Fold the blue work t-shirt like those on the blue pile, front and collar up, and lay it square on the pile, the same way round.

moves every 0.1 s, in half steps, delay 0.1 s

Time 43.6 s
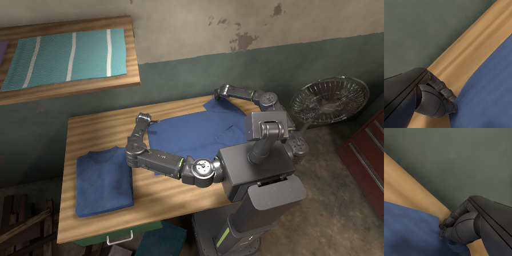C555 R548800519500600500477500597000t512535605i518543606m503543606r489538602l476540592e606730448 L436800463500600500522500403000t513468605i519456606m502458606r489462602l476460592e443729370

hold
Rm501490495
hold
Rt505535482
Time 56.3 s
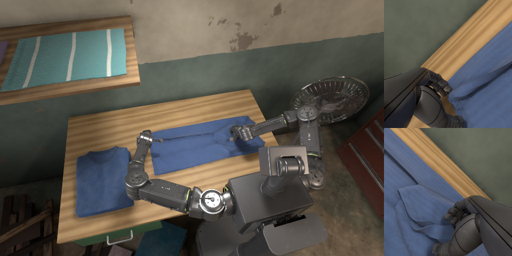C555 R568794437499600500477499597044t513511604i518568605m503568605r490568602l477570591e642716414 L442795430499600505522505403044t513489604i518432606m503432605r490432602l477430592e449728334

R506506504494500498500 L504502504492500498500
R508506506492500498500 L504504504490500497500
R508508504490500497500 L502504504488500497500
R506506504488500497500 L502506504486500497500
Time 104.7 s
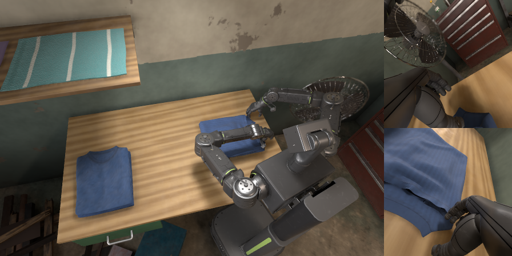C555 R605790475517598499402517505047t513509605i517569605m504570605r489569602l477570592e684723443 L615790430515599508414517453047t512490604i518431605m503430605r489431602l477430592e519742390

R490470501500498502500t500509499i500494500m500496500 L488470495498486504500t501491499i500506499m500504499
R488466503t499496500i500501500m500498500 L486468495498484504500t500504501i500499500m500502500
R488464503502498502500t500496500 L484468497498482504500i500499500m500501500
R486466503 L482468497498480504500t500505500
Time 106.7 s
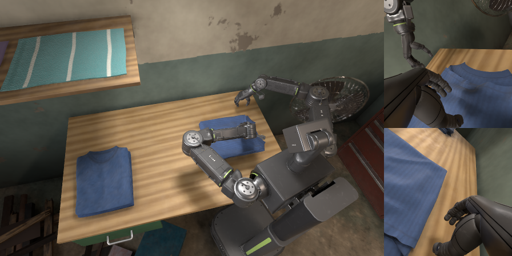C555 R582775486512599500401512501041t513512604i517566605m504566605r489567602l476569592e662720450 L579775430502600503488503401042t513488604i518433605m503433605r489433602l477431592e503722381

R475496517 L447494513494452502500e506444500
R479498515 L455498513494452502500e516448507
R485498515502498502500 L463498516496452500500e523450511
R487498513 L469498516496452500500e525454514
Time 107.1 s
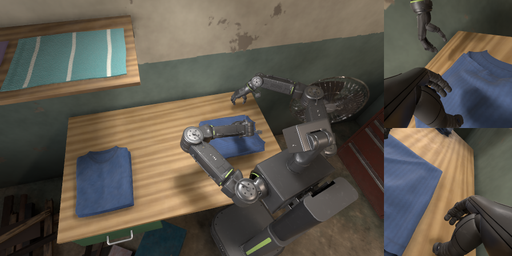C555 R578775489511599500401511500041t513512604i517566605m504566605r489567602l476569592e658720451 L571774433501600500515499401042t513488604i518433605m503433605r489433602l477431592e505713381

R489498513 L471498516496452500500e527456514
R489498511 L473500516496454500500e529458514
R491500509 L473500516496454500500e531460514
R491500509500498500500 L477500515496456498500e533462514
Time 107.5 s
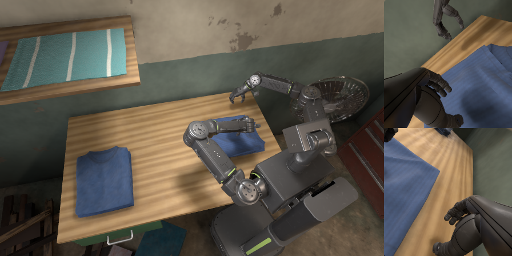C555 R576775492510600500400510499041t513512604i517566605m504566605r489567602l476569592e655721451 L566775436502600498541497409042t513488604i518433605m503433605r489433602l477431592e509706384

R492500508 L477500513498458498500e533462512
R492500508 L479502513498460498500e535464512
R494500506500500502500 L481502513498462498500e537466512
R496500504 L483502511496462500500e539468512
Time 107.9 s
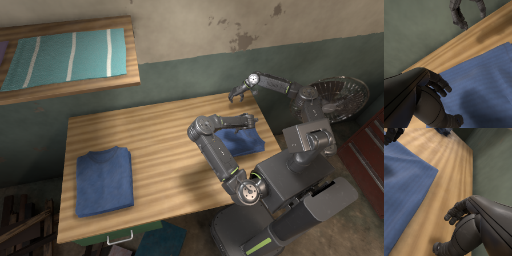C555 R575775494510600500400510498041t513512604i517566605m504566605r489567602l476569592e652722452 L562775438505600497562494421042t513488604i518433605m503433605r489433602l477431592e515700385

R496500504 L485502511496464500500e539470512
R496500502 L487502509498468500500e537472510
R496500502502498500500 L487502509498470498500e536472508
L490504507498472498500e538474508
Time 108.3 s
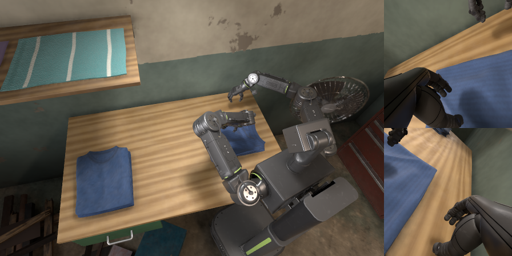C555 R574776495509600500400509498041t513512604i517566605m504566605r489567602l476569592e651722452 L560776440506600496576493435042t513488604i518433605m503433605r489433602l477431592e521695387

R498500500 L490502507498474500500
L492502506498478500500
L494502506500480500500e517500509
R498500498 L494502504500484500500
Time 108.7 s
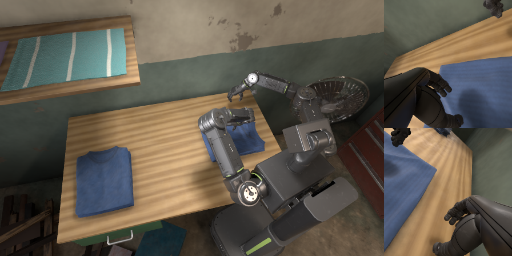C555 R574776496509600500400509498041t513512604i517566605m504566605r489567602l476569592e650722452 L558776442507600495584491447042t513488604i518433605m503433605r489433602l477431592e525693388

L496500502500488500500e514496505
hold
hold
hold
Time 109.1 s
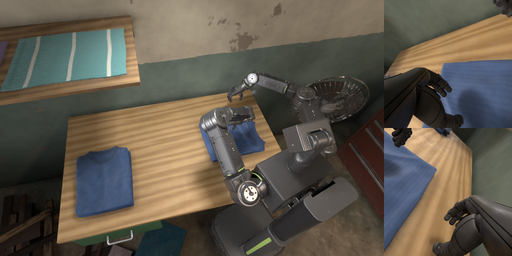C555 R574776496509600500400509498041t513512604i517566605m504566605r489567602l476569592e650723452 L558777443508600496588491453042t513488604i518433605m503433605r489433602l477431592e527692389

hold
B499499503
B498497513
B496493528
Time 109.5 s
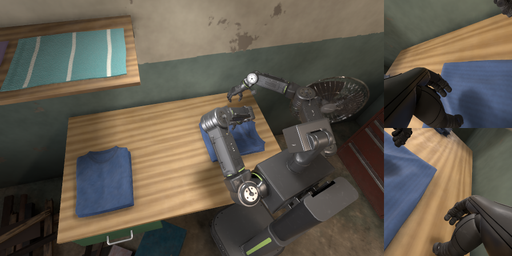C555 R573776495509600500400509497041t513512604i517566605m504566605r489567602l476569592e650723452 L557777442508600496588491454042t513488604i518433605m503433605r489433602l477431592e527692389

R500498496 B494490542
B493487554
B492484563
L500500498 B491483569
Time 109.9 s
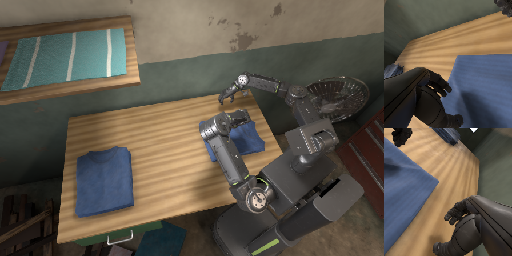C555 R554776487509600502402509481041t513512604i517566605m504566605r489567602l476569592e637723457 L547777432508600497594491468042t513488604i518433605m503433605r489433602l477431592e526692374

B491482572
B491482572
B491483569
B491485562
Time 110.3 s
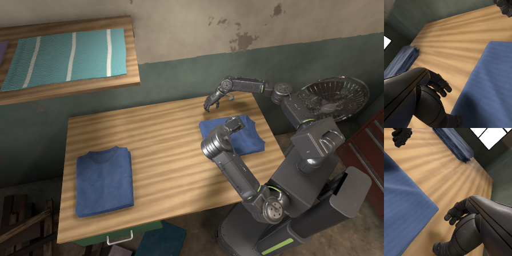C555 R531776472508600504409509461041t513512604i517566605m504566605r489567602l476569592e618723460 L536777417509600499599491489042t513488604i518433605m503433605r489433602l477431592e528692356

B493487553
B495490541
B496493528
B498497513
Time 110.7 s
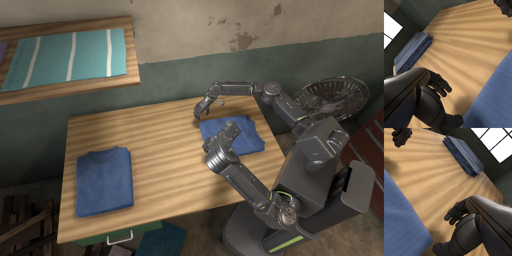C555 R520776461508600505414509450041t513512604i517566605m504566605r489567602l476569592e609723460 L532777408509600500600491501042t513488604i518433605m503433605r489433602l477431592e531692346

hold
hold
hold
hold
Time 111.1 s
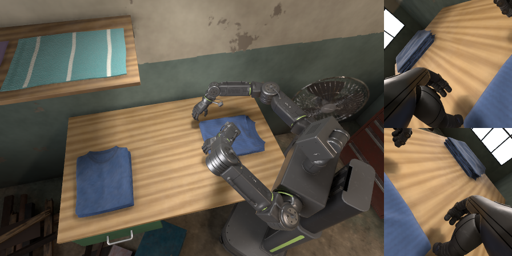C555 R519776460508600505415509449041t513512604i517566605m504566605r489567602l476569592e607723460 L531777407509600500600491503042t513488604i518433605m503433605r489433602l477431592e531692345

R502504496 L502506498
R504512496 L504512498
R504524494 L506522500
R504530494 L506528500
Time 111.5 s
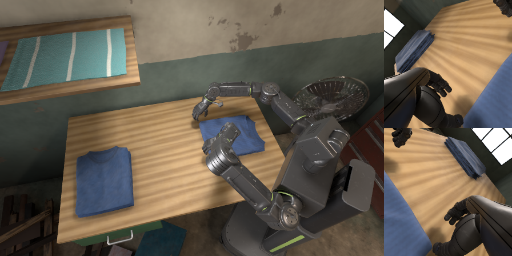C555 R519778460508600505415509449041t513512604i517566605m504566605r489567602l476569592e607724460 L532779407509600500600491503042t513488604i518433605m503433605r489433602l477431592e531693345

R504536494 L508536500
R506540494 L508540500500502500500
R506544494 L508544500e493538514
R506546494 L506544500e487548509
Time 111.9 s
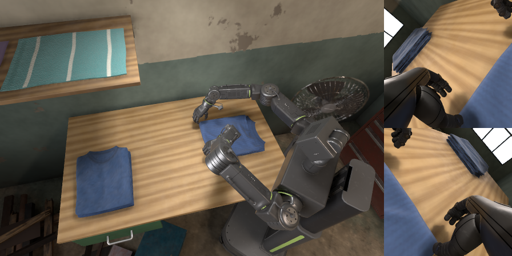C555 R520785460507600505415509449041t513512604i517566605m504566605r489567602l476569592e607727460 L533785407509600500600491502042t513488604i518433605m503433605r489433602l477431592e531698348

R506546494 L508546498e487548509
R506544496 L506544498
R504540496 L506540498
R504536496 L506536498e494536506
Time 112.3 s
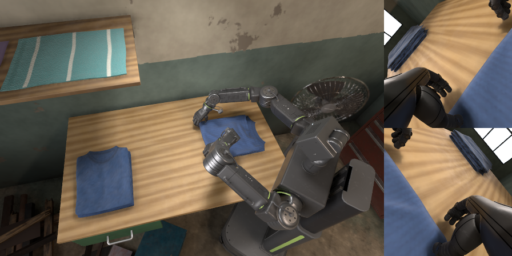C555 R520793459508600505415509449041t513512604i517566605m504566605r489567602l476569592e607731460 L534793408509600500600491502042t513488604i518433605m503433605r489433602l477431592e530704350

R504528496 L504530498e490540501
R504522496 L504524498e488538497
R502512496
hold
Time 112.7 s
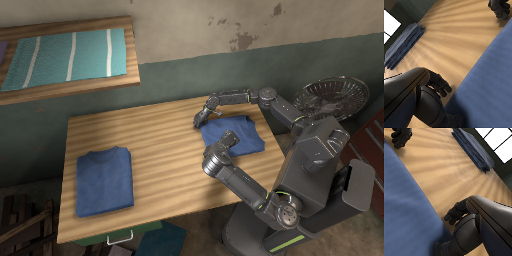C555 R521797459508600505415509449041t513512604i517566605m504566605r489567602l476569592e607733460 L534797408509600500600491502042t513488604i518433605m503433605r489433602l477431592e528710350

hold
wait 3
R502500498 L500500496
R502502498 L500502496
R502504498 L500504498
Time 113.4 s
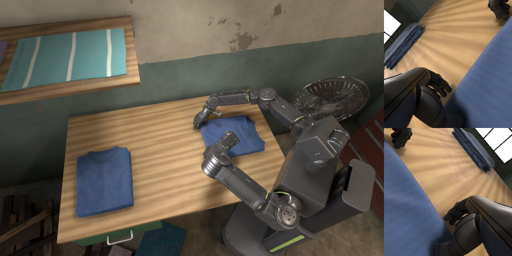C555 R521797459508600505415509449041t513512604i517566605m504566605r489567602l476569592e607733460 L534797408509600500600491502042t513488604i518433605m503433605r489433602l477431592e528710350

R502506498 L502506498
R500506498 L502506498
R500506498 L502506498
R502506496 L500506498
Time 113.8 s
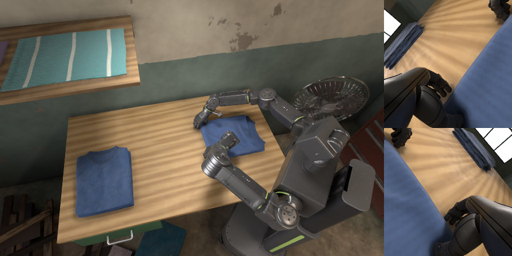C555 R521799460508600505415509449041t513512604i517566605m504566605r489567602l476569592e607734459 L534798408509600500600491502042t513488604i518433605m503433605r489433602l477431592e528711350

R502506496
L500504498
Lt500501501
hold
hold
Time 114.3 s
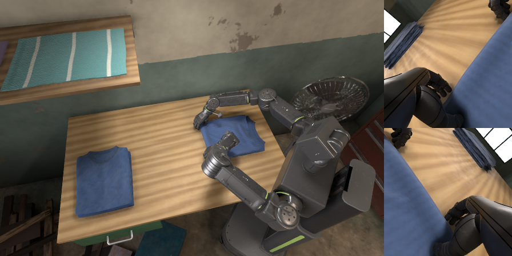C555 R521799459508600505415509449041t512512604i517566605m504566605r489567602l476569592e607734459 L534799408509600500600491502042t513488605i518433605m503433605r489433602l477431592e528712350

L502502498
Lt500501500
hold
Rt501500501
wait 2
R502504498
Rt501505500i500495500m500496500r500495500l500496500 Lt500496500i500505500m500505500r500505500l500505500
R504504500 L504502498t500495500
R506502500t500506499i500495500m500496500r500495500l500496500 L506502498i500505500m500505500r500505500l500504500
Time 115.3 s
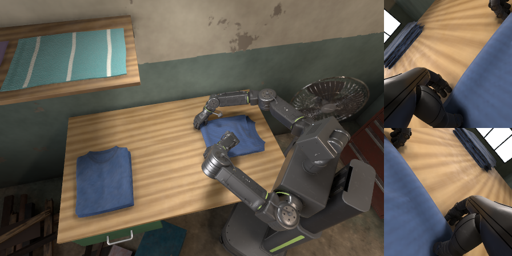C555 R521799459508600505415509449038t512513605i517564605m504564605r489565602l476567592e607734459 L535799408509600500600491502038t512486605i518436605m503436605r489435602l477434592e528712350

R508504502i500495500m500496500r500495500l500496500 L508502498t500495500i500505500m500505500r500505500l500505500
R508504502t500505500i500495500m500496500r500495500l500495500 L508502498t500495500i500504500m500505500r500505500l500505500
R508502502i500495500m500496500r500495500l501495500 L508502496t500495500i500505500m500505500r500505500l500505500
R508504502t500504500i500495500m500496500r500495500l501495500 L508504496t500495500i500505500m500505500r500505500l500505500
